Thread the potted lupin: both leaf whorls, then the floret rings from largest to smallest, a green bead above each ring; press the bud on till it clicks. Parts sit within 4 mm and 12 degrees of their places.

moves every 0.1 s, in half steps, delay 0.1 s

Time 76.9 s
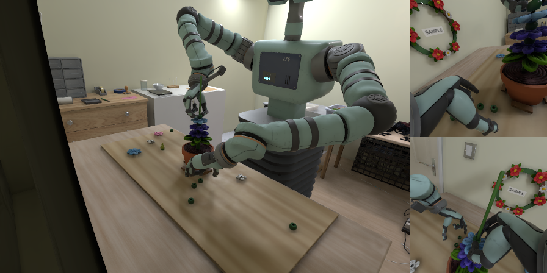C522 R498547416535587465429500429006t514525591i515550592m506537554e481470508 L501580388497587550600500507045t513500604i512421605m505463562e597527375

R489494515t500498500i500502499
R476492527t500497500i500503499
R455498540t499494501i499507500m500500501
R436508548t499490500i498512500m500500504e486500543
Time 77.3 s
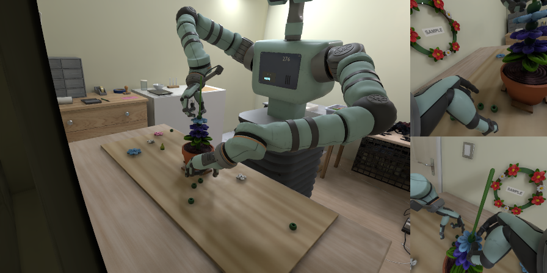C522 R494547419535587465429500429010t514522591i515553591m506536555e479470514 L501580388497587550600500507045t513500604i512421605m505463562e597527375

R420524545500502500500t499487502i498516501m500500505
R414538537t499490501m500500505
R410546532501504502500e478546526
R412548531500506500500m500500502e480546516
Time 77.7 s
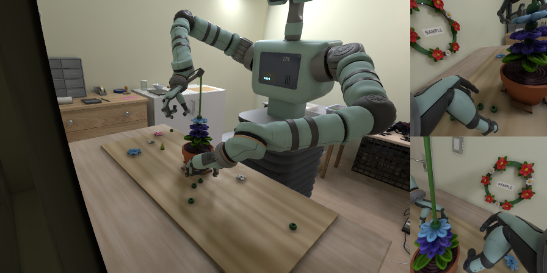C522 R476554428535587464428500430030t513509592i513569592m506536561e475475522 L501580388497587550600500507045t513500604i512421605m505463562e597527375

R412546531
R413546533498504501500
R413546533500506503500
R413546533
